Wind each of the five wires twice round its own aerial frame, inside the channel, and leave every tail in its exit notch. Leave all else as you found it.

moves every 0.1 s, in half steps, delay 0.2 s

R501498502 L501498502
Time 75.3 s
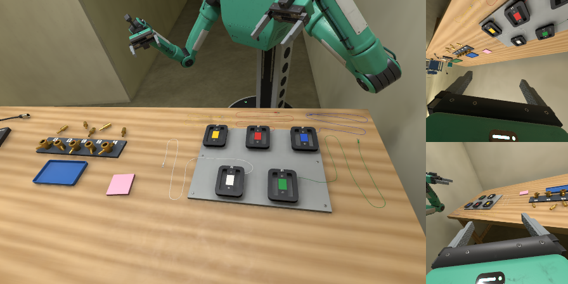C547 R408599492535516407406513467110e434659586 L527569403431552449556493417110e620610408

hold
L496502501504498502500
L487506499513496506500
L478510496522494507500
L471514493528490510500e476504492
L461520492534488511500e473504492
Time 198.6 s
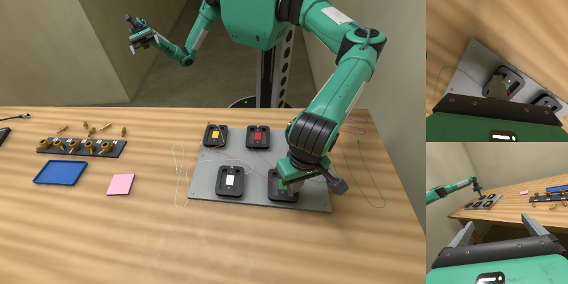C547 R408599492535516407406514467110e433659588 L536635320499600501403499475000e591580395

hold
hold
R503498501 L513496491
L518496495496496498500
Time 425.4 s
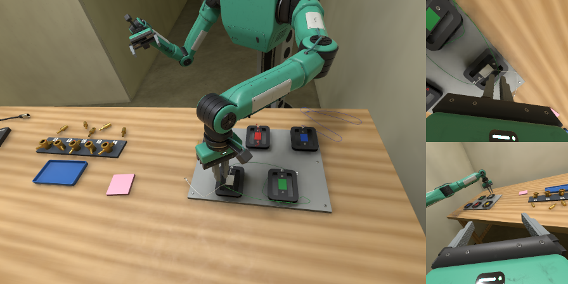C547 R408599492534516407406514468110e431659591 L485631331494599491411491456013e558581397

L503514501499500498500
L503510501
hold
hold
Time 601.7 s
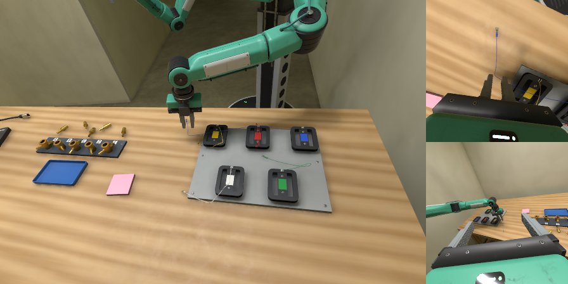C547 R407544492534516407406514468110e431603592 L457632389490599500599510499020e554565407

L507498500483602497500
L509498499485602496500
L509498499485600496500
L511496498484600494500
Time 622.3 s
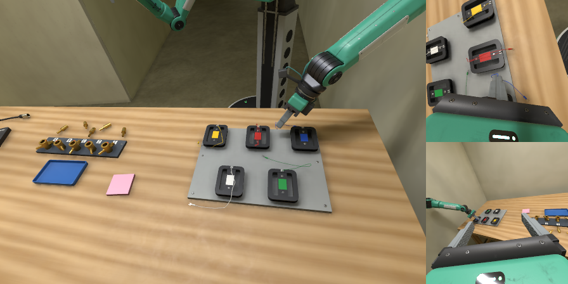C547 R408544492534516407406514468110e431603592 L536631377451587491548535581000e637537412

L516492456481474489500
L520496458486474486500
L523502458492474481500
L528504462496474479500
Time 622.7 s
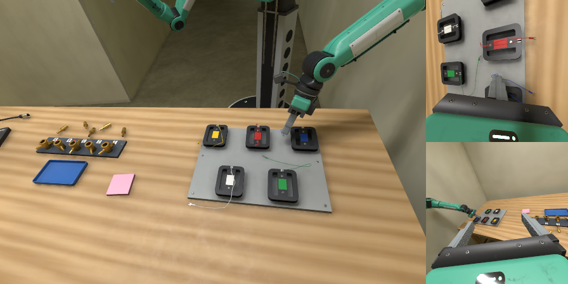C547 R408544492534516407406514468110e431603592 L540632368463588471534542584000e636537412

L530502466498476479500e477504487
L528504469505480482500
L521504477508486487500
L521504484508490490500
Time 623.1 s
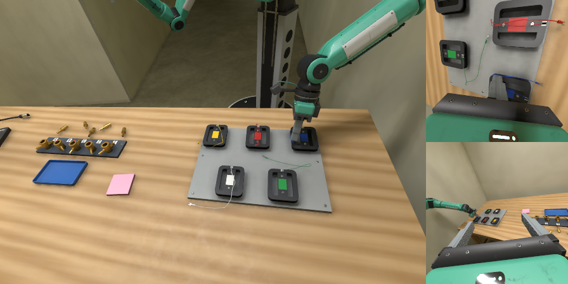C547 R408544492534516407406514468110e431603592 L547634362483592465523538589000e632539410

L523500484504488492500
L522498486500490493500
R499498503 L518496488498492494500
L512496489
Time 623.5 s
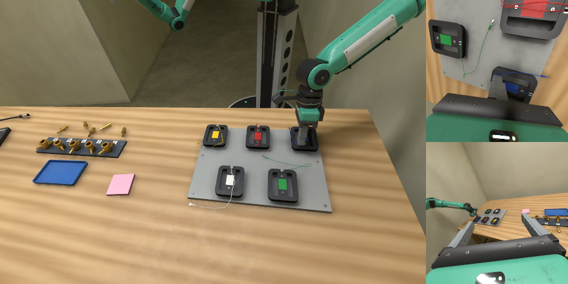C547 R408544492534516407406514468110e431603592 L551635359494595471516530594000e629540408

hold
hold
hold
hold
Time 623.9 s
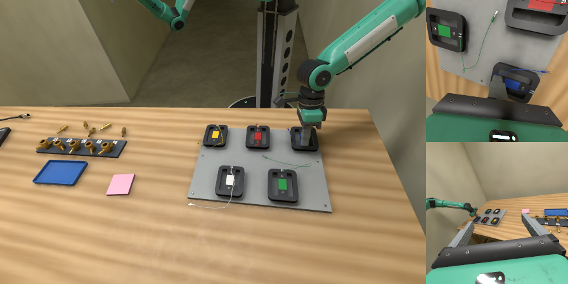C547 R407544493534516407406514468110e431603592 L553636359498596471513529595000e629540408

hold
L501494490499492510500
L498492489502484518500
L498492489504482521500
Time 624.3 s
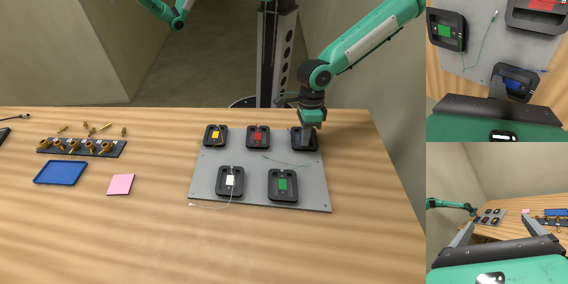C547 R407544493534516407406514468110e431603592 L553636359498596471513529595000e629540408

L498492487504482524500
L498490487504482524500
L497490488506482523500
L498492487507482522500
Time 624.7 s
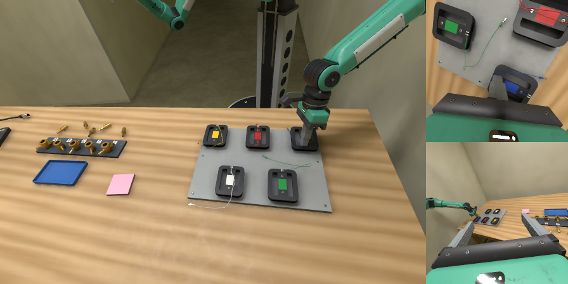C547 R407544493534516407406514468110e431603592 L552635359487596475496525597000e632539410

L497492485507482522500
L497494492507482522500
L498490494507482522500
L497490492510482522500
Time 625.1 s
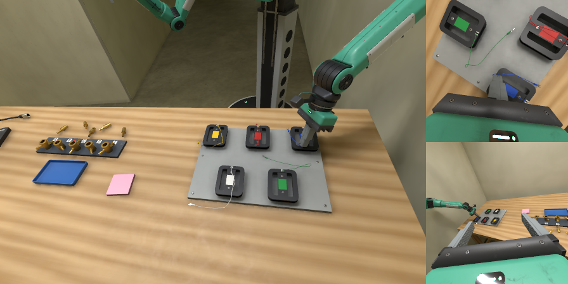C547 R407544492534516407406514468110e431603592 L551635357475594478479516596000e635538411

L497492492512482521500
L499492491512482521500
L498492489509484521500
L498492489503490512500
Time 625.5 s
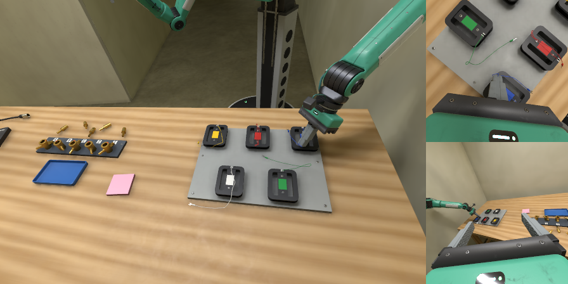C547 R408544493534516407406514468110e431603592 L550634357463591482463503593000e637537412

hold
L499492491497500502500
hold
L501494490
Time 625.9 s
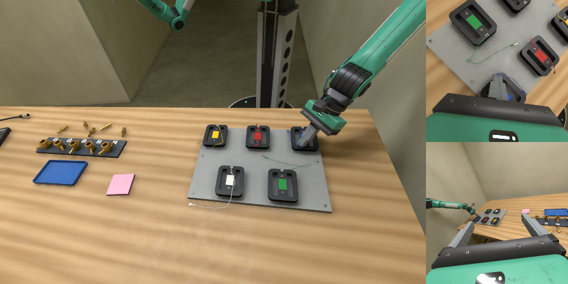C547 R408544493534516407406514468110e431603592 L550634357456588484456494590000e638537413

hold
hold
L502494496
L501496502497500502512
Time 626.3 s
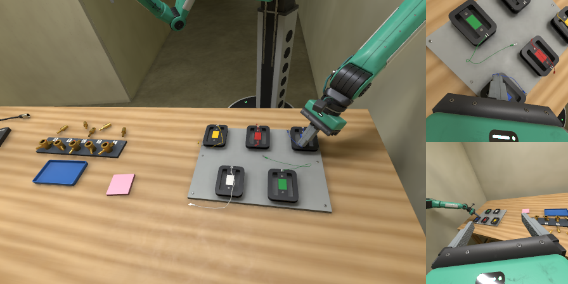C547 R407544492534516407406514468110e431603592 L550634357456588484456494590000e638537413

L501498502
L503498501
hold
hold
